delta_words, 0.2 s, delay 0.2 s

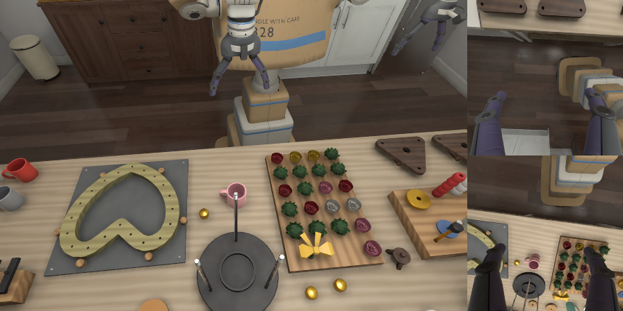R 13 392 539, 0 100 0, 98 0 18, 126, tips 0 -74 146, 0 74 147. L 595 409 762, 0 100 0, -98 0 -18, 126, tips 0 75 146, 0 -74 147. Base. Camera 655, -1 79 62, 100 1 0

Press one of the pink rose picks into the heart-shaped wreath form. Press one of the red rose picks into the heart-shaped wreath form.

R right 0 L right 1 down 1 near 2 tipnear 1 ccw 3 tipleft 1
